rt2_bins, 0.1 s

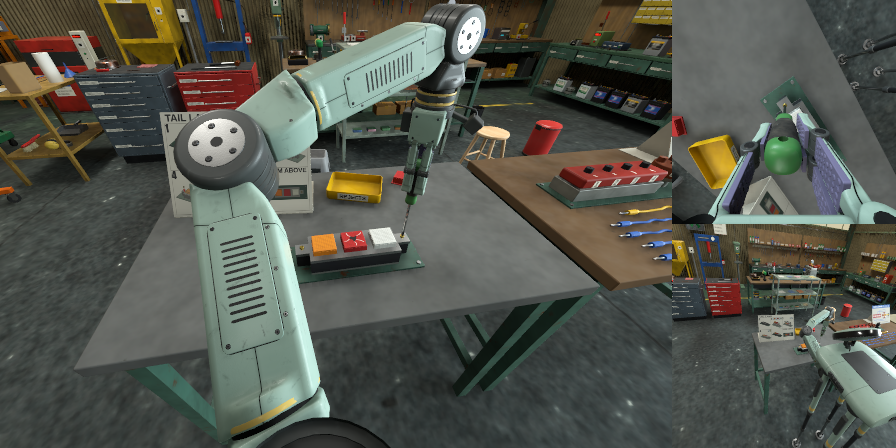R 690 -229 219, 2 -1 -100, -85 53 -2, 31. Base. Head -7 40. Camera 240 -9 496, 76 -9 -64, -11 -99 0

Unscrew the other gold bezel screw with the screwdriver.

0 128 128 128 128 128 173 198 128 128 128 128 128
